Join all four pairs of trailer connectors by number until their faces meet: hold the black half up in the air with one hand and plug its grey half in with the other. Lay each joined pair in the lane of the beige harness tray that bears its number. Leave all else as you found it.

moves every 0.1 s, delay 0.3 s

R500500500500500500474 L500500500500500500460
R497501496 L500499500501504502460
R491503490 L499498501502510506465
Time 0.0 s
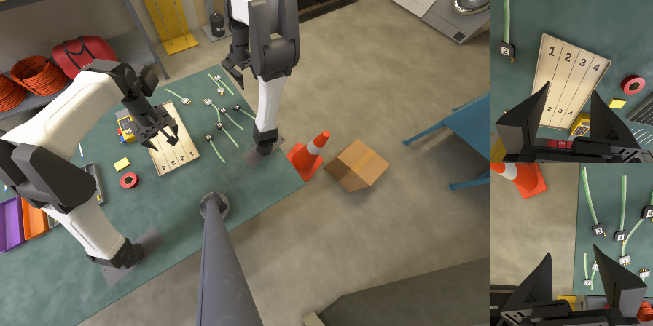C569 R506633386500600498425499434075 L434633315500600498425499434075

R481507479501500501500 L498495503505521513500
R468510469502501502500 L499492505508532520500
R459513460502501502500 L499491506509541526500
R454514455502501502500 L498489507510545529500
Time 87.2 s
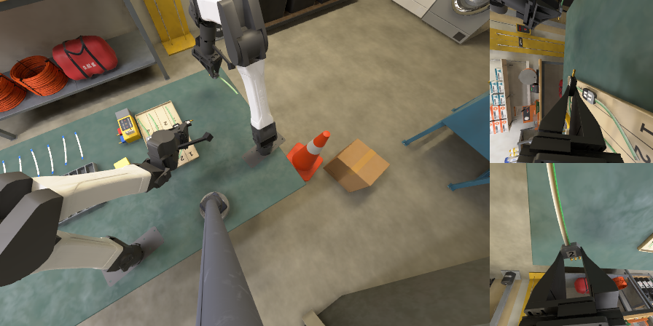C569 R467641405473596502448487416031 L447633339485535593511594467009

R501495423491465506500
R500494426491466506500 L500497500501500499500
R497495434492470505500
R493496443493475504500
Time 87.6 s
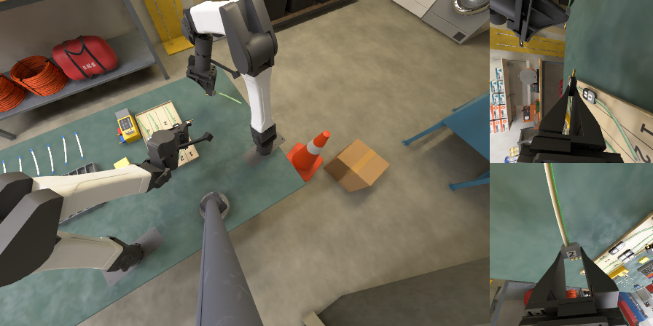C569 R466639376472593477492473404031 L447633339485534593511594467009

R487496457495483502500
R484496472497491501500
R485496484499496500500
R487497491
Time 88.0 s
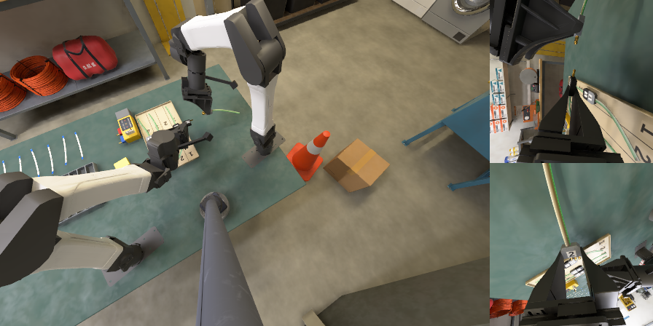C569 R464638351479588457531464412031 L446633339485534593511594467009

R492498496
R496499498
hold
hold
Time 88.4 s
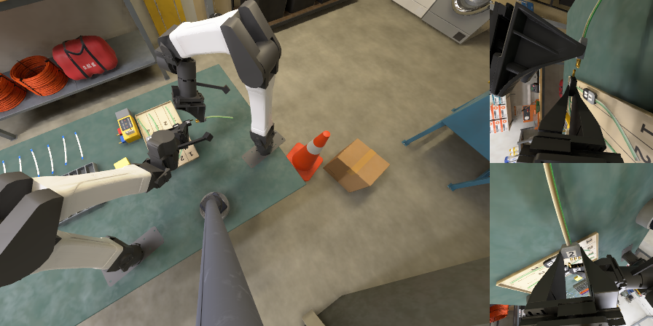C569 R459636344482587454539463416031 L446633339485534593511594467009

R496499498500500499500
R494498496500500498500
R494497497500499498500
R496497498500499498500
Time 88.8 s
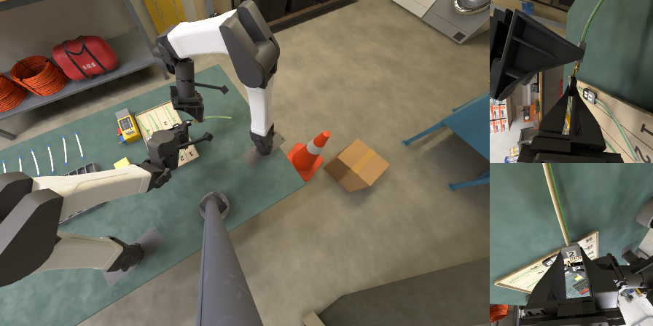C569 R458636343483587454539463416031 L446633339485534593511594467009

hold
hold
hold
hold
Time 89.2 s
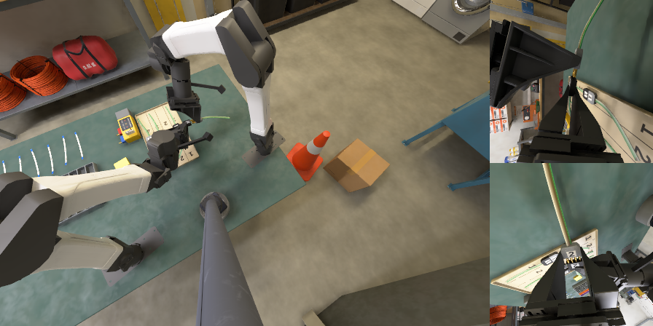C569 R457635342485587453539462416031 L446633339485534593511594467009

R498500499
R496501498500500500500
R496500498
R494499498499500501500 L501496499
R488498497499500504500 L508495499502503498500
R483496495498500507500 L514493499502506497500
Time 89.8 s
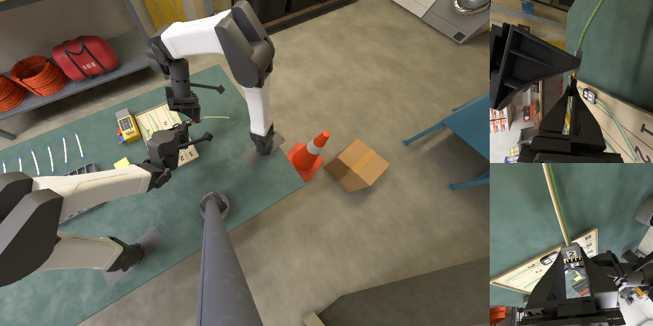C569 R456636342485587453539462416031 L446633339485534593511594467009

R482496495 L515493499
hold
hold
L515493499502506496500
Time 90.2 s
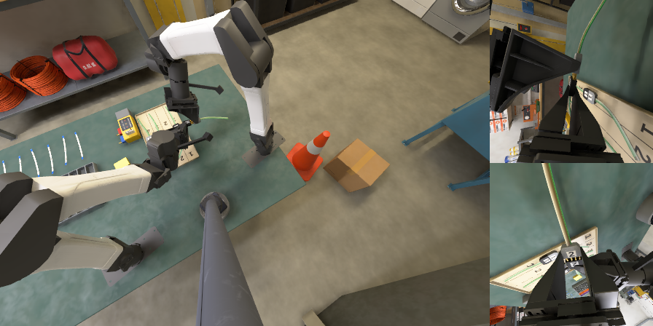C569 R455635341484587453539462416031 L447633339485534593511594468009

hold
L516493499
R482496495498499509500 L518492499502507496500
R471493492497495515500 L528489498503512494500
R459490489495493521500 L538487496504516493500
R455488487494499520500 L542485495504518492500
R450485485493506520500 L549483494504520491500
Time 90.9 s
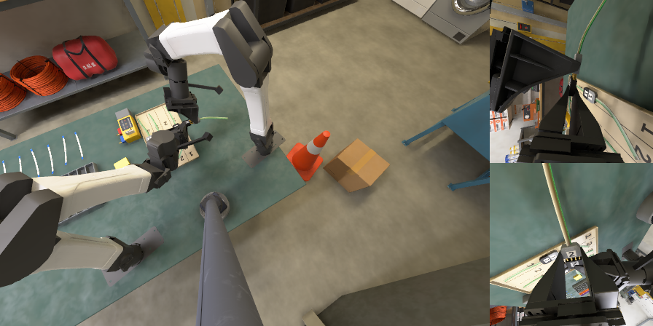C569 R454635341484587453539462416031 L447633339485534593511594468009

R429476480491501532500 L571476488505530487500
R405463473488492547500 L597466481508541483500
R387451467486486559500 L617459474509550481500
R374438462483484567500 L632452466510558478500
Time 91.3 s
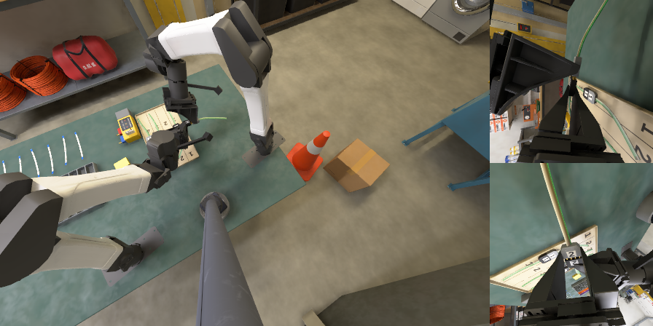C569 R453635341483586452539461416031 L447633339486534593511594468009

R368429459481483572500 L641447460511563476500
R363422456480481577500 L648442455512567475500
R361418455480479580500 L652440451512569475500
R363420455480480579500 L649441451512568475500
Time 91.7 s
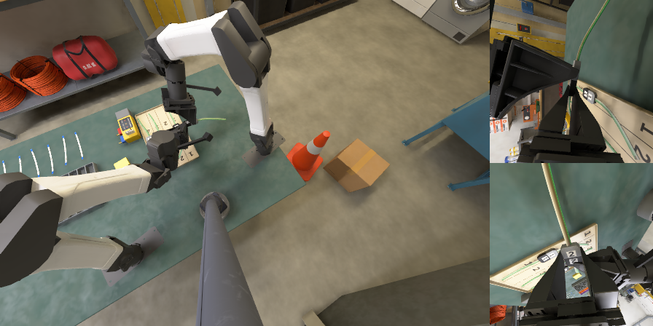C569 R451635339482585451540461417031 L449632338488533593511594468009

R381437465484485566500 L627450463510557478500
R405457476489490551500 L599462477508543483500
R433474485493494535500 L568474487506529488500
R462488493497497519500 L537485495504515493500
R487495497500499506500 L512492498502505497500
R508500501502500496500 L491497500501497501500
R517501503503500492500 L481498501501493502500
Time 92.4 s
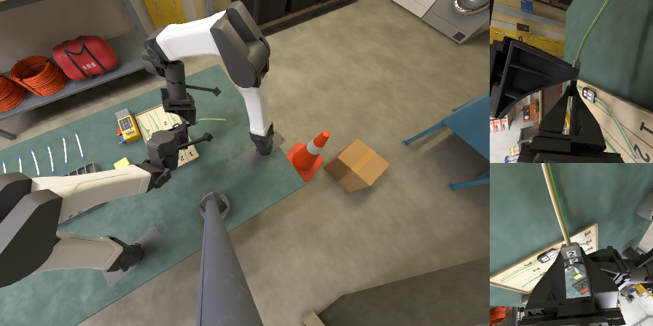C569 R452635340483586452539461417031 L447633338486534593511594467009

R522502505504500490500 L476500501500491503500
R523502503503500489500 L478499500
L478500500500491504500
hold
hold
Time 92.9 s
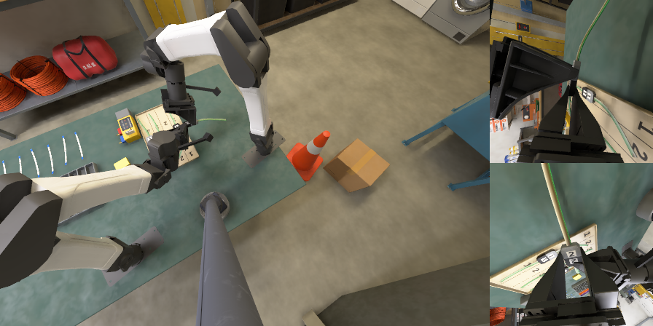C569 R453636340485587453538461416031 L446633338483535592512594467009

R509501501502499495500 L491497501502496501500
R498499499501499500500 L501494501502501499519
R496499500500500501500 L503494501502502499500
hold
L498496501
R500499500501499500500 L498496500
L498494496
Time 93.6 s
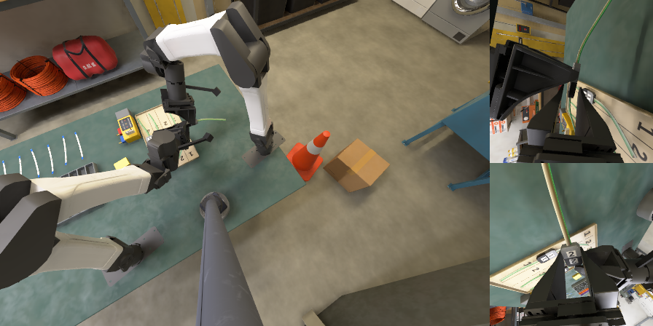C569 R452636340484587453539461416031 L447633338486535593512594467028

R499499501501501500500 L498490489
R495498500501506499500 L498485477
R490498499503512498500 L496481466500501501533
R483498500505522496500 L484479459499504502500
R477498500508531495500 L470478457499506503500
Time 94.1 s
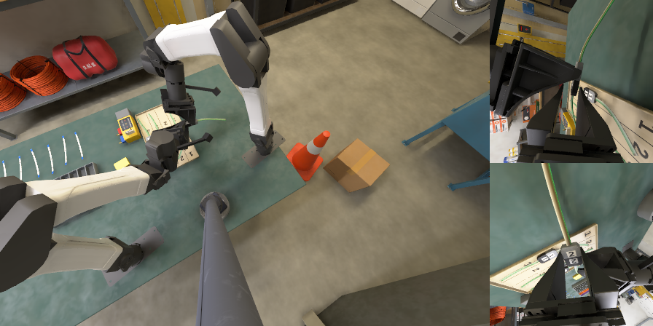C569 R452636340484587453538462416031 L447631337485534593512594468028

R472497499509538494500 L459481456498509504500
R470497498510541494500 L451485458497510505500
R469496498510542494500 L448488461496510505500
R470497498510541494500 L453490464496510504500
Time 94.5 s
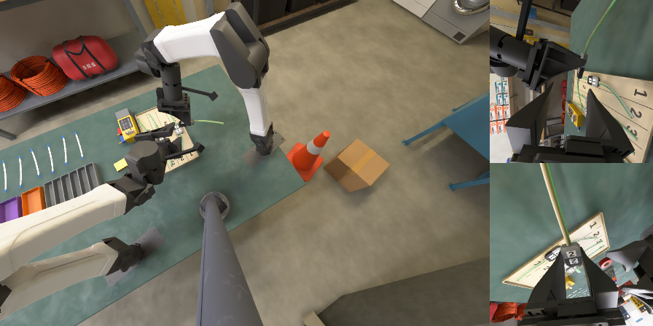C569 R447636340479590463513465407031 L441622323488533594509594468061

R470498498510541493500 L465493471497508503500
R470499498509542493500 L476496478498505502500
R471500498509540493500 L487498488
R474503499508536494500
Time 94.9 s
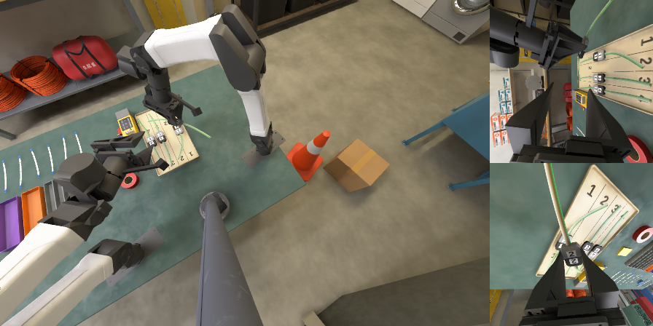C569 R437635339474596488461478411031 L423615310498535594499594465061

R481511498506527495500 L499498499500501500500
R488519499504518497500 L500498499
R494520499502509498500
R497517500
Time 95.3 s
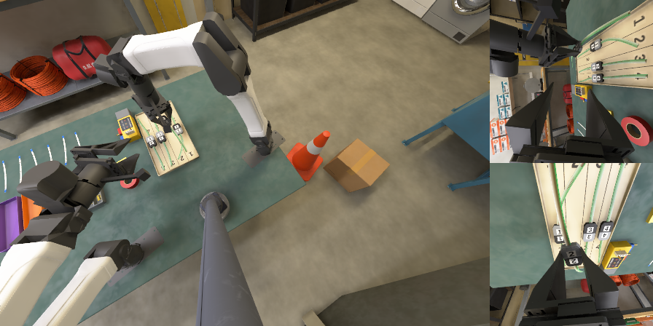C569 R426635338483598511420493440031 L417615304501537593496593463061

hold
R500506499
L500498500
hold
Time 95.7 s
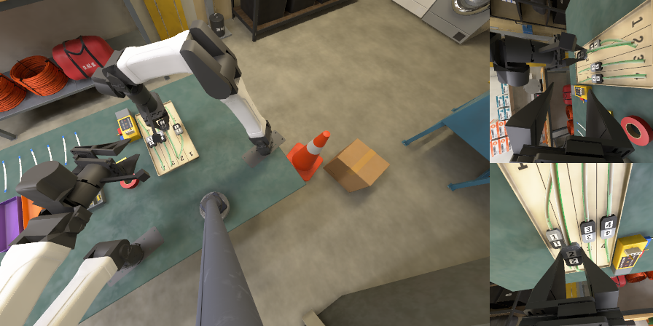C569 R423641338488598517411497454031 L417615304502537593496593463061

hold
R500506500
R500510500501500500500
R500516499502500500500
R499521500
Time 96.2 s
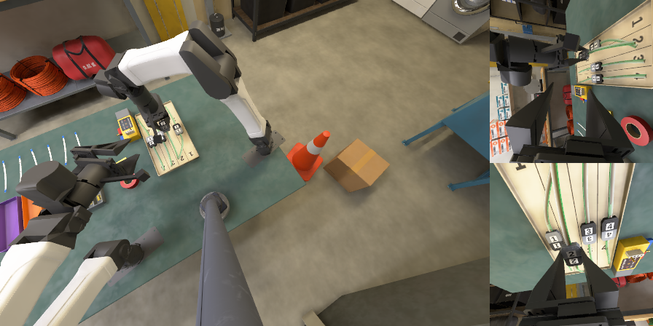C569 R423643338488598517411497454031 L417615304502537593496593463061

R499523500502500500500
R499522500
R500519499
R499515499
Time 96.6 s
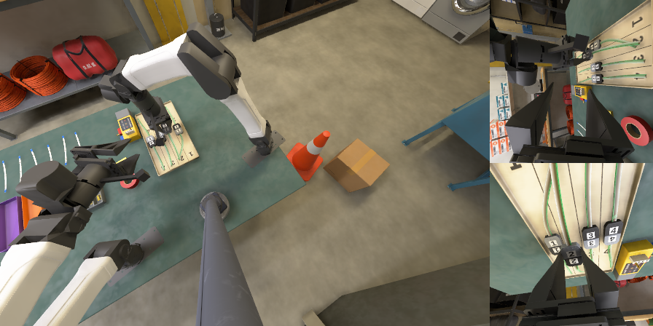C569 R423647338488598518411497454031 L417615304502537593496593463061

R499511499
R499508500
hold
hold
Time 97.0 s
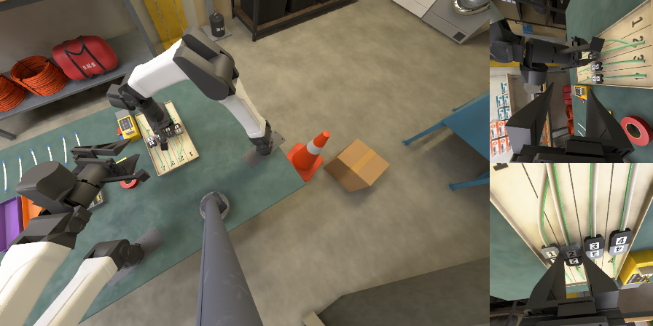C569 R423654338487597519411497454031 L417615304502537593496593463061

hold
R500502500501500500510
R500502500501500500505
hold
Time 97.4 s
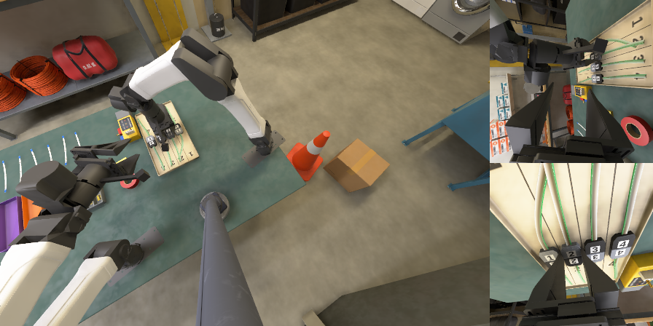C569 R423656338487597519411497454031 L417615304502537593496593463061

hold
R500500499
R501496499
R501487500
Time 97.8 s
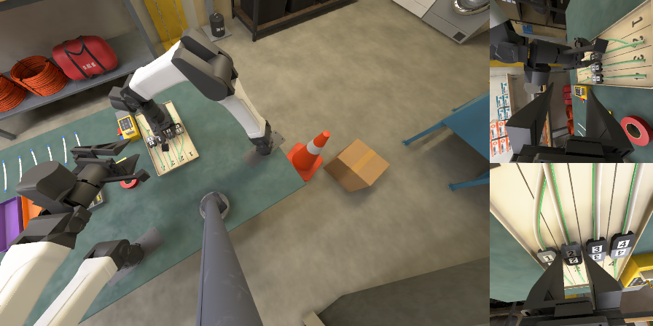C569 R423656338487597519411497454036 L417615304502537593496593463061

R499474501
R502460503
R512450507
R527448514
R538451520
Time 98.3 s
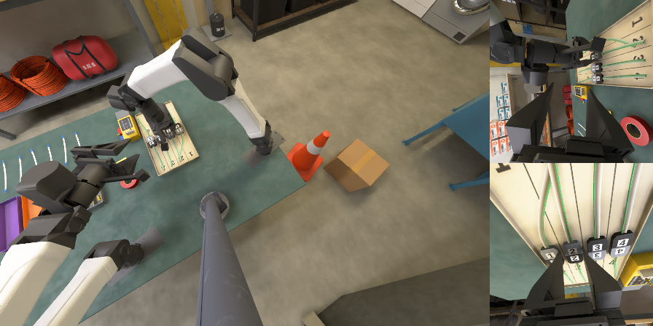C569 R424652338489597519411499454036 L417615304502537593496593463061

R540459522500501500519
R535470517
R523482510
R513492504
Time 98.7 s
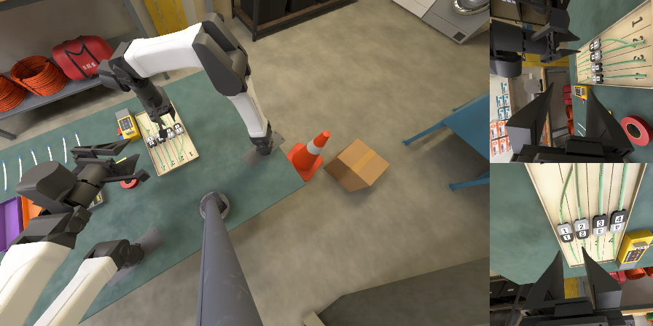C569 R431635343487597520411498454036 L417615304502537593496593463061

hold
R503499500
hold
hold
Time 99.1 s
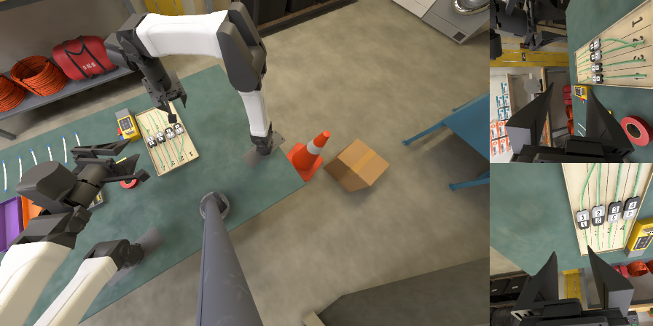C569 R440626348487597520411498454055 L417615304502537593496593463061

hold
hold
hold
hold
